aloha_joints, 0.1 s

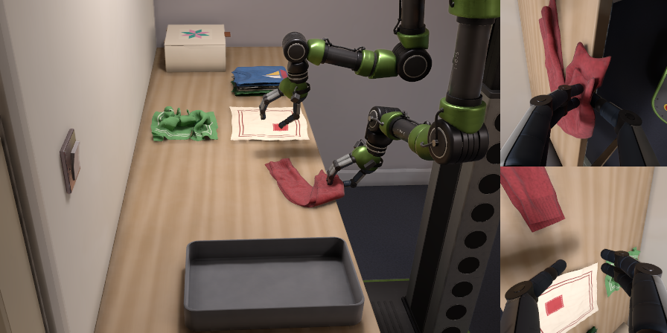R joints 2 -15 118 -1 -111 -3, 419 -234 128, 52 0 -85, 85 1 52, 50, tips 0 -34 145, 12 33 146, -12 33 146. L joints -79 -14 93 -10 -77 82, 257 -46 12, 77 1 -64, -64 -1 -77, 5, tips 0 12 146, 12 -9 147, -12 -12 147. Torso joints 747. Base. Camera 612 1371 914, -7 -86 -51, -100 7 1
[-1.384, -0.248, 1.615, -0.177, -1.337, 1.433, 0.04, 0.000, 0.012, 0.146, 0.012, -0.009, 0.147, -0.012, -0.012, 0.147, 0.043, -0.257, 2.051, -0.013, -1.944, -0.054, 0.40, 0.000, -0.034, 0.145, 0.012, 0.033, 0.146, -0.012, 0.033, 0.146, 0.747, 0.000, 0.000, 0.000]

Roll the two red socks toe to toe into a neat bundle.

[-1.387, -0.252, 1.631, -0.176, -1.350, 1.434, 0.01, 0.000, 0.013, 0.145, 0.012, -0.002, 0.146, -0.012, -0.007, 0.146, 0.044, -0.257, 2.051, -0.013, -1.944, -0.054, 0.40, 0.000, -0.035, 0.145, 0.012, 0.033, 0.146, -0.012, 0.033, 0.146, 0.747, 0.000, 0.000, 0.000]
